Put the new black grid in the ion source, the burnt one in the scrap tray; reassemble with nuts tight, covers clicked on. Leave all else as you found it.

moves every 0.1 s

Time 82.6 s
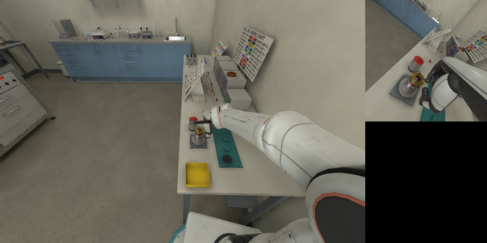C543 R530645382500600505503495600006t524548655i525588657m509562605r486557594l470556585e541534253

R485500503t500499500
R484501501i501495498
R486502499
R494501506i501492497
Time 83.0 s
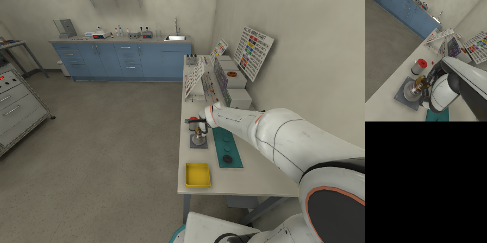C543 R525645383500600504503496600005t524547655i525587657m509562605r486557594l470556585e541534255

R503499515i501494498
R509499514i500499500
R511499505i500502501
R511499502
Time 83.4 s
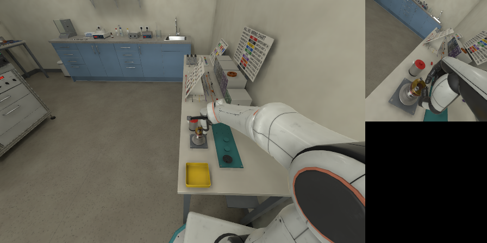C543 R528645387500600504503496600007t525545655i526585656m509562605r486557594l470556585e540534260

R511499505
R511499506t499503499
R510499505t499505498
R507499490t499507498
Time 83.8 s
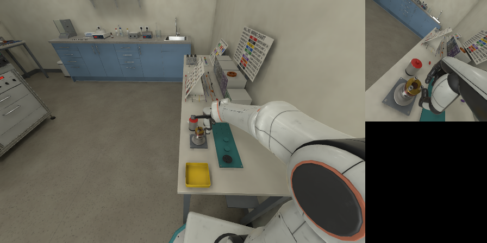C543 R532645389500600504503496600006t524547655i526586657m509562605r486557594l470556585e541535261

R502499471
R495499474t500501500
R490499491t501498501
R488500502
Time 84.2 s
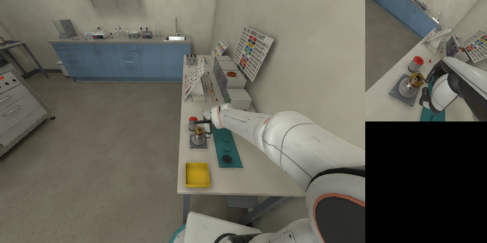C543 R530645382500600505503495600005t524548655i525588657m509562605r486557594l470556585e541534253

R485501503i500498499
R482501501
R485502499i501493498
R494501506
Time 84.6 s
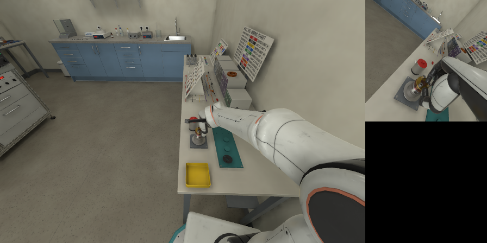C543 R525645383501600504503496600006t525547655i525587657m509561605r486557594l470556585e541534255

R503499516i501494498
R509499514i500499500
R511500505i500501500
R511499502
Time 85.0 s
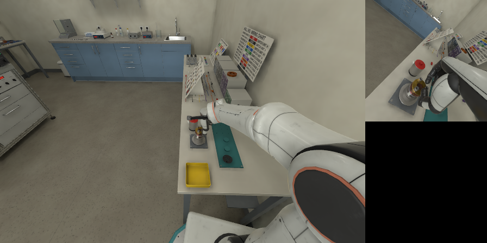C543 R528645388500600504503496600007t526545656i525585656m509561605r486557594l470556585e540534260

R511499505t498502499
R511499506t498504498
R511499504
R507499489t499507497
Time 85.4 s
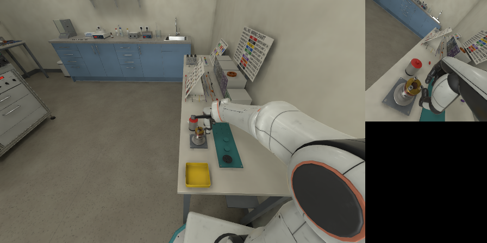C543 R532645389500600505503495600005t524547654i525586656m509562605r486557594l470556585e541534261

R501499471
R495498474t501500500
R490499491
R488501502t501498501
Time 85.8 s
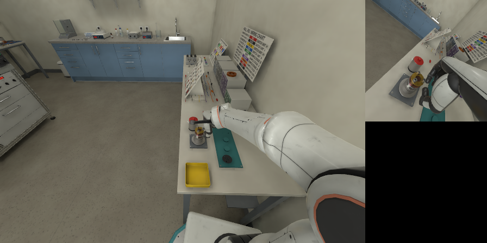C543 R530644382500600505503495600005t525548654i525588657m509562605r486557594l470556585e540534253

R485501503
R482501501
R483502500i501494498
R493502506i501493498
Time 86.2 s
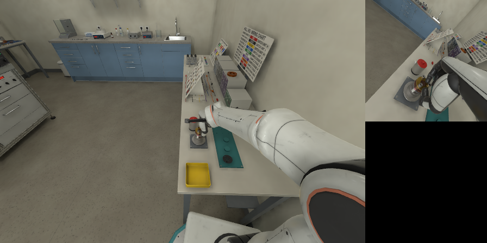C543 R525645383500600505503495600006t525547655i525587657m509562605r486557594l470556585e541534255

R503500515i501494498
R509499514i500499500
R511499506i500501500
R511499502
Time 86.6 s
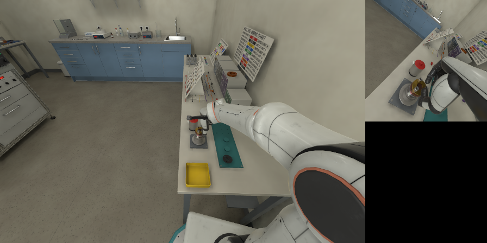C543 R528645388500600504503496600007t526545655i526585656m509562605r486557594l470556585e540534260

R512499505t498502499
R511499506t498504499
R510499504
R507499489t499507498
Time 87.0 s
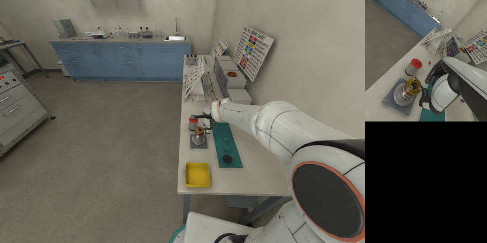C543 R532645389500600504503496600005t524547655i526585656m509562605r486557594l470556585e541534261

R502500471
R500499472t501500500
hold
R500500498t501498500
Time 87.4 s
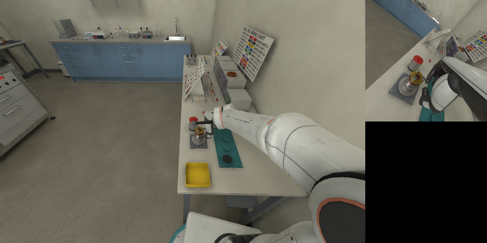C543 R532645381500600505503495600004t524548655i526585656m509562605r486557594l470556585e541534252

Rt500499500
hold
R496499501
R490499504
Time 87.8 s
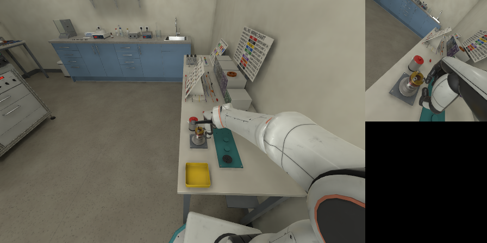C543 R531645381500600505503495600005t524548654i525585656m509562605r486557594l470556585e541534253

R487499504
R485500503
R482501501i500498500
R484502500i501494498
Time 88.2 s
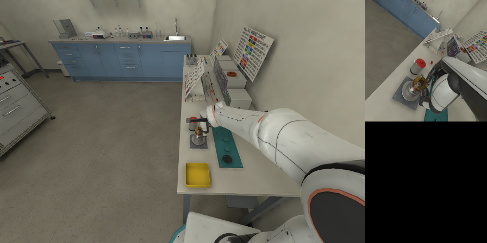C543 R526644383500600505503495600007t524547654i524590658m509562605r486557594l470556585e541534255

R494501506i501493498
R503499515
R509499513i500499500
R511499505i500501500
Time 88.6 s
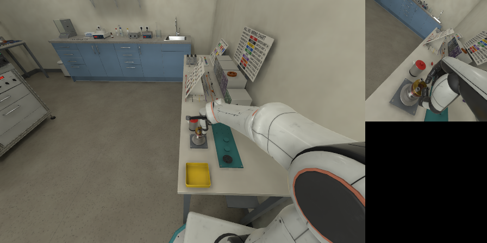C543 R527645387500600504503496600006t525546655i525585656m509561605r486557594l470556585e540534259

R511498502
R512499505
R511499506
R510499504t499505498
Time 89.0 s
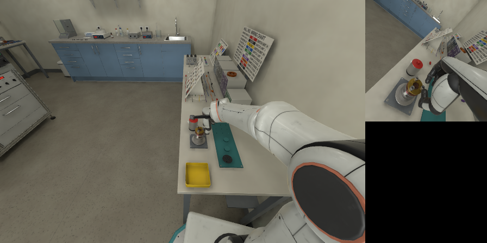C543 R531645389500600504503496600010t524543656i525586656m509562605r486557594l470556585e541534261

R507499489t499507498
R502499471t500506498
R495499475t500501500
R490499492t501498500
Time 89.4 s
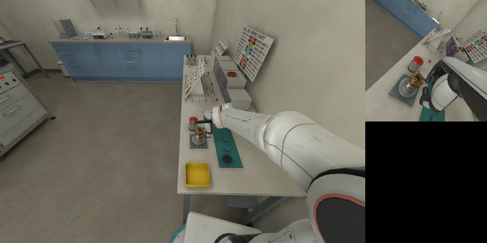C543 R531644382500600506503494600004t524549654i525588657m509562605r486557594l470556585e541534253

R488500502i500499500
R485501503t500498501
R482501501i501496499
R485502499
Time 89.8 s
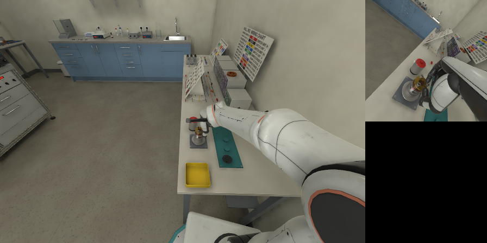C543 R526644383500600505503495600008t524547655i525590658m509562605r486557594l470556585e541534254

R494501506i501492498
R503500516i500495498
R509499514i500500499
R511499505i500502500
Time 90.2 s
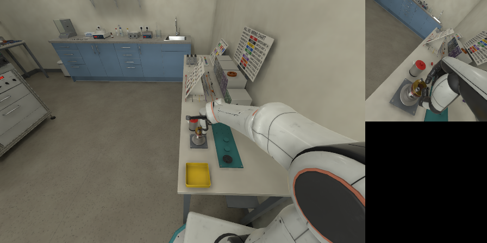C543 R527645387500600504503496600006t525546655i525585656m509562605r486557594l470556585e540534259

R511498502
R511499505t499502499
R511499506t499504498
R511499504t499506498
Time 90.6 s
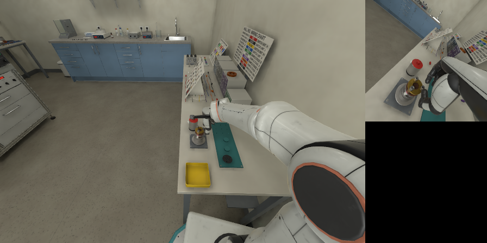C543 R531644389500600504503496600009t524543656i526586656m509562605r486557594l470556585e541534261

R507499489t500507497
R501500471
R495499474t501500500
R490499492t500498501
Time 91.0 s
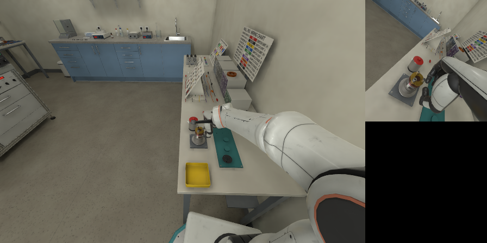C543 R531644381500600506503494600005t524549654i525588657m509562605r486557594l470556585e541534253

R488500502i500499500
R485500503
R483501501i501496499
R486502499i501493497
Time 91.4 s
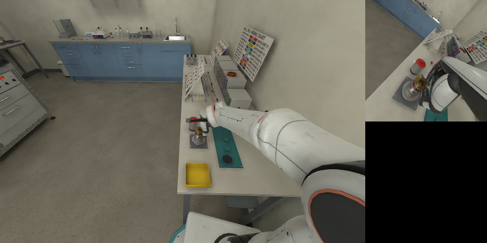C543 R526644383500600505503495600007t524547655i525590658m509562605r486557594l470556585e541534254

R495501506i501492497
R503499515
R509499514i500499500
R511499505i499501501
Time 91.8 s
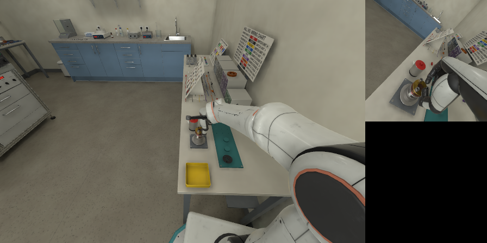C543 R527645387500600504503496600006t525546655i525584656m509561605r486557594l470556585e540534259

R511499502t500501500i500502501
R511499505
R510499507t499503499i500501500
R510499505t499505499
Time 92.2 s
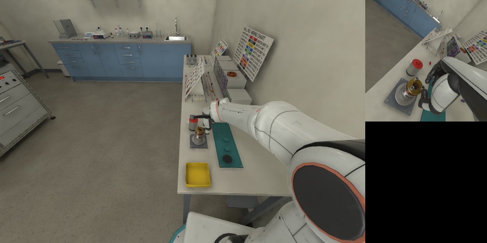C543 R531644389500600504503496600009t524544656i525586657m509562605r486557594l470556585e541534261

R507499489t500507498
R501499470
R495499473t501500500
R490499492
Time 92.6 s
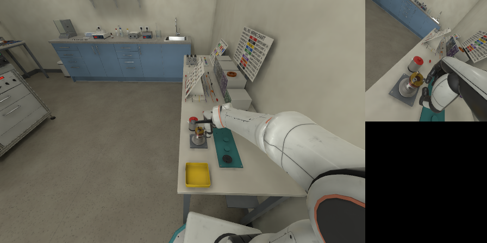C543 R531644381500600506503494600004t525549655i525587657m509562605r486557594l470556585e541534253

R488500503t500498500
R486500503
R483501501i501496498
R485501499i501492497
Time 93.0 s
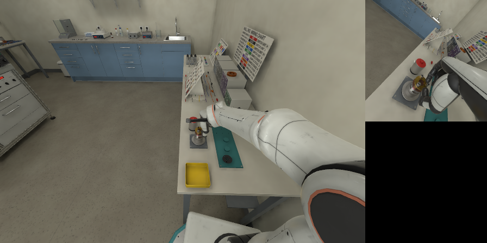C543 R526644383500600505503495600008t524547654i525590658m509562605r486557594l470556585e541534254

R494500506i501492497
R503499516i501495498
R509499514i500499500
R511500505i500501501
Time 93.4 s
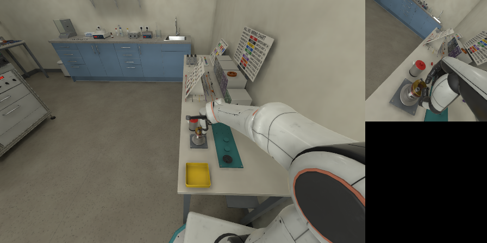C543 R527644387500600504503496600006t526546655i526584656m509561605r486557594l470556585e540534259

R511498502
R512499505i500501500
R511499506t498504499
R510499505
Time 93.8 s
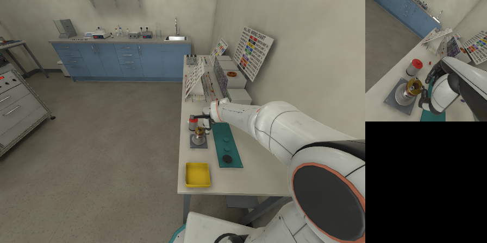C543 R531644389500600504503496600009t524544656i526586656m509562605r486557594l470556585e541534261

R505500496t499507498
R499502484
R492501484t500501500
R487500493t501499500
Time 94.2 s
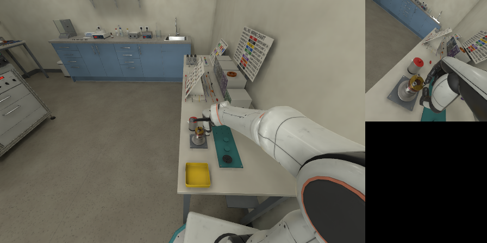C543 R529645385500600505503495600003t523549654i526586656m509562605r486557594l470556585e541534257

R490500499
R496500500t501498500
hold
hold
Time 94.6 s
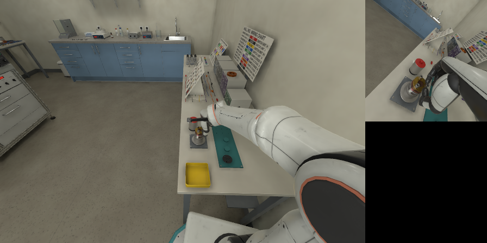C543 R528645385500600505503495600005t524547654i526586656m509562605r486557594l470556585e540534257

Rt500505500i500496500
hold
Ri500499500
Rt500503501i500501500
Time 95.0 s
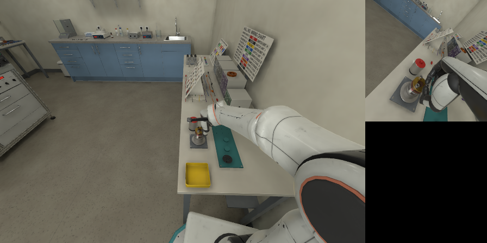C543 R528645385500600504503496600000t525553655i525585657m509562605r486557594l470556585e540534257

hold
Rt500503500
Rt500499499i500498499
Rt500502498i500495498m500500497r500500497l501500498
Rm500499495r500500496l501501496
Rr500500496
Rt501503499m500500495r500500496l501501496
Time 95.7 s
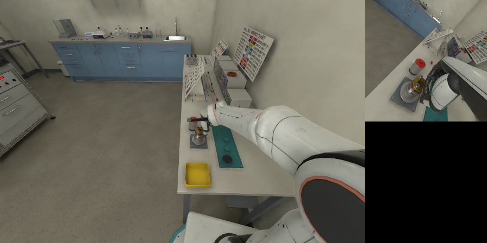C543 R528645385500600504503496600000t524553654i525583656m509561601r486557590l470556581e540534257

Rm500500495r500500496l501501497
Rr500501496l501501497
Ri501496498m500500496r500501496l500501497
Rt500504498m500500496r500501496l500501497
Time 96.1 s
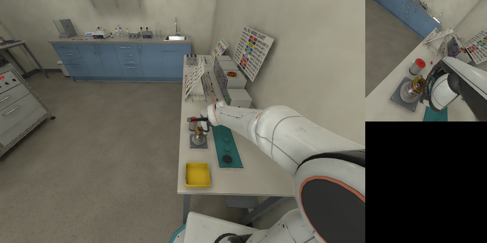C543 R528645385500600504503496600000t525554654i525583656m509561596r486558586l470558577e540534257

Ri501495498m500500496r500501496l500501497
Rm500501496r500501496l500501497
Rl500501497
Rm500502498r499502498
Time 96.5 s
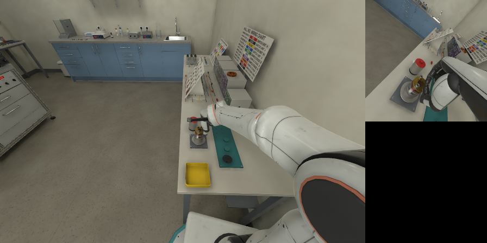C543 R528645385500600504503496600000t525554654i526583656m509562590r486558581l469559573e540534257

Ri501495498m500502498
Rt501504498r499502499
Rt501505498i501494498
hold
Ri501494497r500501499
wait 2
R500498499t501506497i501494497
R500497499i501493497
R500496499
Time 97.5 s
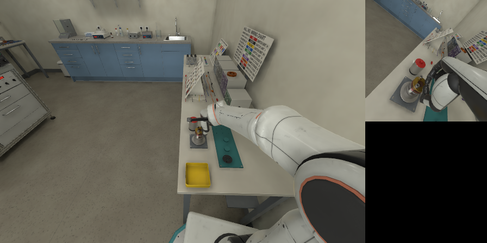C543 R527645385500600504503496600000t525554654i526583656m509564589r486561579l469559572e540534257

R501495499t500507497i501492496
R501494499t501507497
R501493499t501508497i502491496
R503494499500502501500
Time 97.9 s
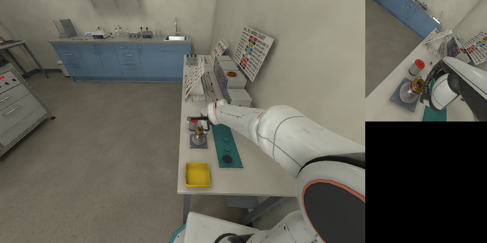C543 R528643385500600505503495600000t525554654i526582656m509564589r486561579l469559572e541534256

R506495500500504500500
R513497502500510500500
R520499504500516500500
R529500505499521500500
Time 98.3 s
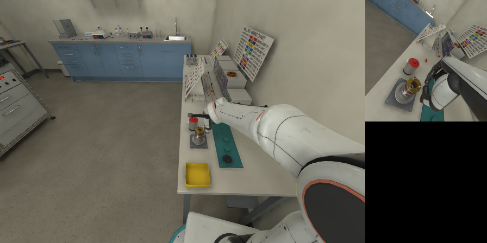C543 R533642386500600505518496598000t525554654i526582657m509564589r486561579l469559572e541534257

R534500507500524500500
R536501508500527499500
R535504507500528499500
R533508508500528499500
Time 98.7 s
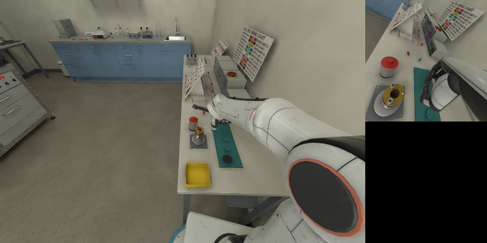C543 R548643389501600504554497584000t525554654i526582657m509564589r486561579l469559572e540535263

R531512507500528498500
R528517506500528498500
R525521505500528499500
R523525505499528499500
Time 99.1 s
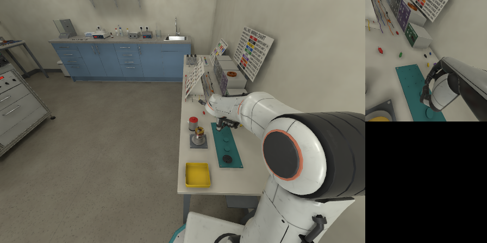C543 R559649392502600503580497559000t525554654i526582657m509564589r486561579l469559572e539538276

R522529504499528499500
R520531504499527499500
R518531503500526499500
R515526503500522499500
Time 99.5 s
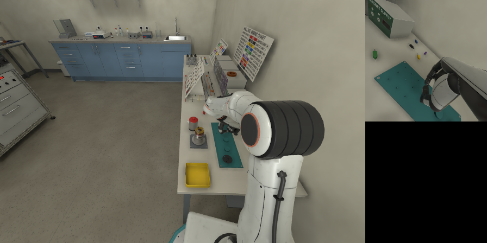C543 R569663394503600501599497516000t525554654i526582657m509564589r486561579l469559572e539546294

R512521502499517499500
R508513501499511499500
R505509500500506499500
R502507499
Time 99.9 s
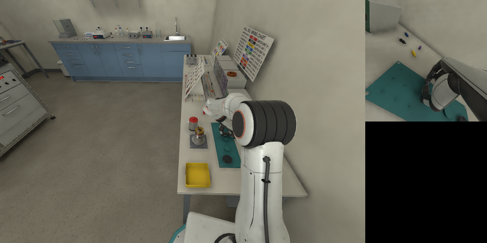C543 R572670395504600500600496498000t525554654i526582657m509564589r486561579l469559572e539552303

R501508499
R501505499500500500500
hold
hold
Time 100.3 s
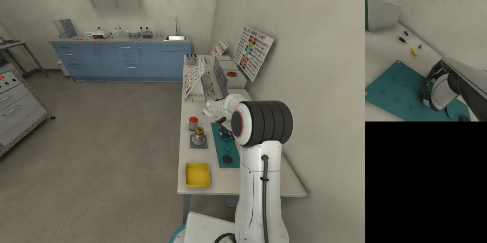C543 R573672395505600500600495497000t525554654i526582656m509564589r486561579l469559572e539553304

Rt501504498i501496498
Rt500501500i500499500
Rt500499500i500501500
Rt500498500i500502500
Rt500498500i500503500
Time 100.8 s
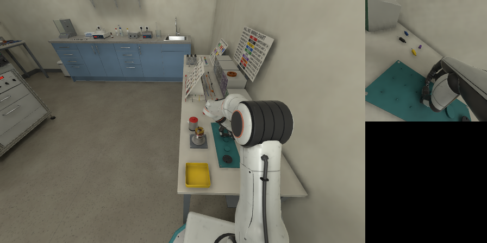C543 R573672395505600500600495497000t525553654i526584656m509564589r486561579l469559572e539553304

Rt500497500i499503500
Rt500497500i499503500
Rt500496500i499503500
R500499499
Ri500502501
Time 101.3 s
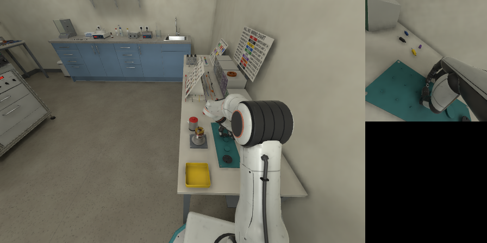C543 R573672395505600500600495497005t525549654i525587656m509564589r486561579l469559572e539553304

R500496499t500499501
R500489499i500500501r501500500l499500500
R497482498500499500500i500498500m500499504r501499502l499499502
R492478497500497500500m500499508r501495505l501496504
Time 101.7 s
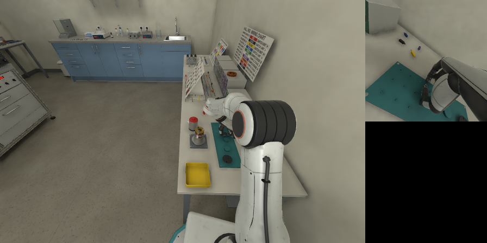C543 R572668395505600500600495498006t525548655i525588657m509564589r487561580l468559572e539551302

R485471497500494500500t500499500m500499508r499497508l501498506
R479462496500491500500m500500509r499499505l502497505
R472456495500489500500m500500508r499500504l501499507
R467456494500488500500m500500503r500501505
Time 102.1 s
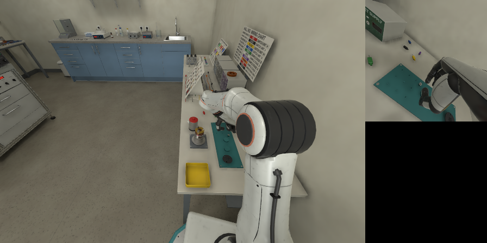C543 R563653394505600501599495511006t524547655i526586657m509563601r486558587l470555580e537545291

R459462493500487501500m499500503r500501505l500501504
R452471492499487501500m499500502r500500503l501500502
R447482491499487500500m500500503r500500502l501500502
R445491492500487500500m500500502r500499502
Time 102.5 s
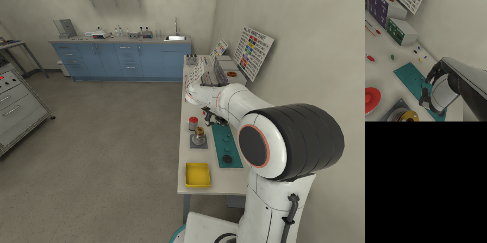C543 R542639391505600502595495530006t524547655i526586657m509562604r486558592l470555584e533540281

R447497492500487501500
R452501492499488502500
R463503494499491502500
R474504496500495501500m500500501
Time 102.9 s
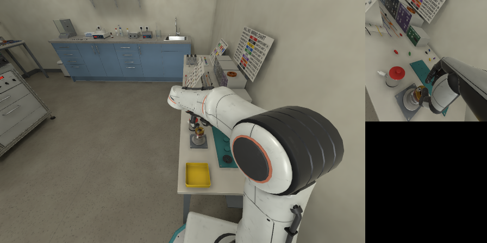C543 R522639388505600502589495546006t524547655i526586657m509562605r486557593l470555585e529539278

R485504497500498501500
hold
R500500499
hold
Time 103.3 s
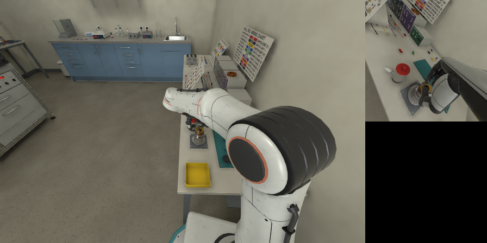C543 R518641388504600502588495547006t524547655i526586657m509562606r486557593l470555585e528540278

hold
R505503501
R508508502
R508510499
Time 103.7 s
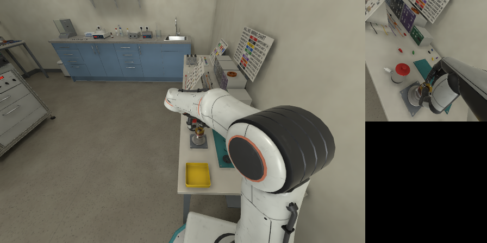C543 R519642388504600502588496547006t524547655i526586657m509562606r486557593l470555585e528540279

R504509496
R497505493
R492501494
R493500498
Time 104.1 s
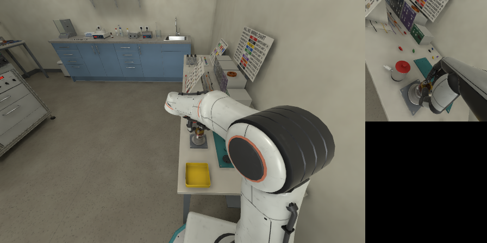C543 R519645387504600502588495547008t524547655i525590658m509562606r486557594l470555585e528540278

R495500503i500495498
R494500506i500493498
R492500506i501492497
R490500503i501491497
